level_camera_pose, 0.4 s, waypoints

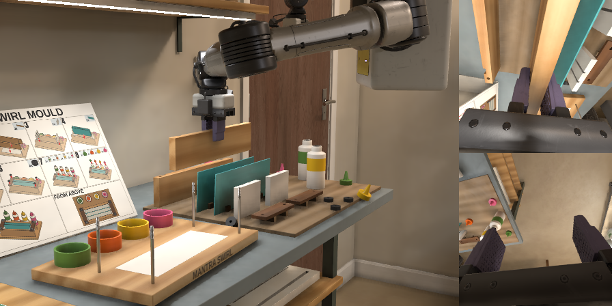R 222 -8 2097, 0 100 0, 56 0 83, 94. L -39 204 1514, 1 100 0, 85 0 -53, 18. Base. Camera 388, 0 16 99, 100 0 0
R556498774500600500556500583094 L490551629501600500585500447018 B500500500

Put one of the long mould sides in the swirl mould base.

L489546593500600500587500450009
